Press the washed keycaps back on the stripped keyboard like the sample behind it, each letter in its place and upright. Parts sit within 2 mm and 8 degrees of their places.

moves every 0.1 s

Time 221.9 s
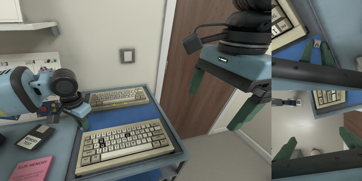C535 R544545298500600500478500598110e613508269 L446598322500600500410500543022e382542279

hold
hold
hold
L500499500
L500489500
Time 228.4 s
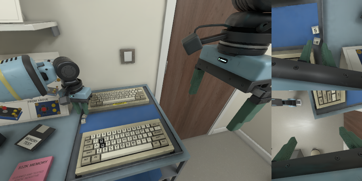C535 R544546298500600500478500598110e614508269 L441593338500600500400500509025e387539282

L500512499
L500513499
L500510500
L500506500
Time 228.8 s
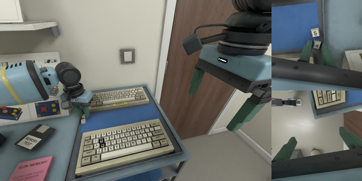C535 R544546298500600500478500598110e614508269 L441598338500600500400500509025e387541282

L500502500500500500485
L500502500
hold
hold
L501500500
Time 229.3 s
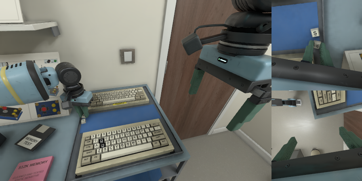C535 R544546298500600500478500598110e613508269 L441598338500600500400500509017e387541282

L501490500
L502480499500502499500
L508483491500510499500
L515493481500519500500
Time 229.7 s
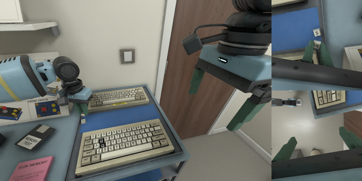C535 R544546298500600500478500598110e614508269 L443592335501600500402501520017e386539282

L524497472500529500500
L531496466500537500500e504494502
L534493463499541500500
L534490462499541500500
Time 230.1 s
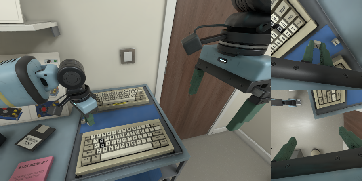C535 R544546298500600500478500598110e613508269 L456590321500600500427500569017e388537283

L534492461500540500500
L533495463500539500500
L525500472499530500500e513496508
L516504482499520500500e510499506
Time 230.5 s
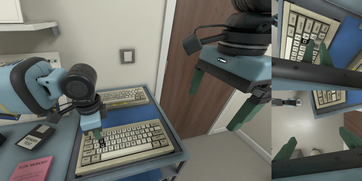C535 R544546298500600500478500598110e613508269 L469588306500600500470500595017e393536286

L509504490500511499500e504503503
L504502496500504499500e502500501
L501501499e501498500
L500501500500500500500e500500500
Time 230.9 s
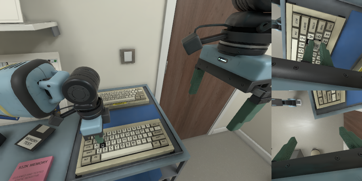C535 R544546298500600500478500598110e614508269 L470589304501600500477500597017e394536287

Le499502500
hold
hold
L500502500
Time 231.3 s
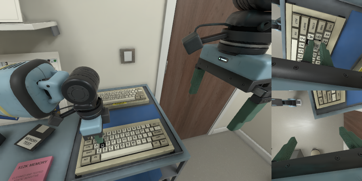C535 R544545298500600500478500598110e613508269 L470589304501600500477500597017e394536287

L500505500
L500506500
L500504500500500500510
L500502500500500500504
